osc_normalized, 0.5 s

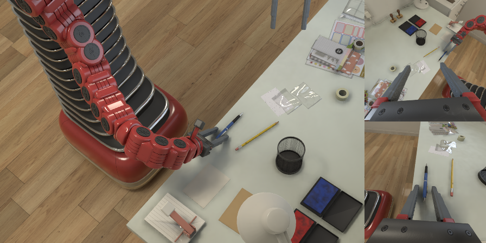R 626 -38 14, 5 80 -59, 100 -6 0, 34. L 663 252 297, 32 -56 -77, -74 -66 17, 80. Camera 1178 -673 1530, -38 34 -86, 76 64 -9

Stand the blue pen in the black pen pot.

[0.001, -0.003, -0.006, 0.000, 0.000, 0.000, 0.87, 0.000, 0.000, 0.000, 0.000, 0.000, 0.000, -1.00]
